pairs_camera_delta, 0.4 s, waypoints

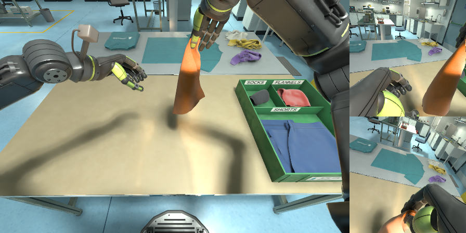R 51 -207 419, -29 53 80, 27 -76 59, 0, tips 13 46 121, 21 56 126, 3 56 125, -12 50 122, -27 52 110. L -107 -110 461, 66 45 60, -1 81 -59, 39, tips 15 -20 124, 21 -74 126, 4 -74 125, -13 -74 122, -28 -76 109. Base. Head 0 50. Camera 1439, 0 -64 -77

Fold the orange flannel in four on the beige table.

R: position x=+6 y=-5 z=-2 rotation rx=-3.6 ry=+8.1 rz=-5.0 thumb thumb_x=+6 thumb_y=+27 thumb_z=-15 index index_x=-1 index_y=-21 index_z=-10 middle middle_x=+1 middle_y=-10 middle_z=-4 ring ring_x=+0 ring_y=+1 ring_z=+0 little little_x=+0 little_y=+0 little_z=+0 | L: position x=-2 y=+26 z=+10 rotation rx=+0.4 ry=+3.9 rz=-9.4 grip=-1 thumb thumb_x=+0 thumb_y=-1 thumb_z=+0 index index_x=+0 index_y=+0 index_z=+0 middle middle_x=+0 middle_y=+1 middle_z=+0 ring ring_x=+0 ring_y=+0 ring_z=+0 little little_x=+0 little_y=+0 little_z=+0 | base forward=+0 left=+0 turn_left=+0.0 | head pan=-0.1 tilt=+0.0
